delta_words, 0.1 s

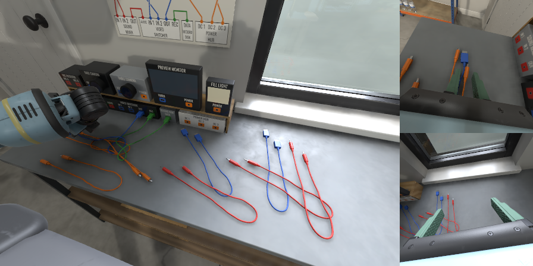R 432 170 155, 10 71 70, 99 1 -15, 110. L -436 405 413, -66 71 24, 34 0 94, 27. Base. Head 17 46. Camera 433, 0 72 70, 100 0 0

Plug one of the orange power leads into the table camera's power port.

R right 0 L left 2 down 5 tipaway 0 B500500500
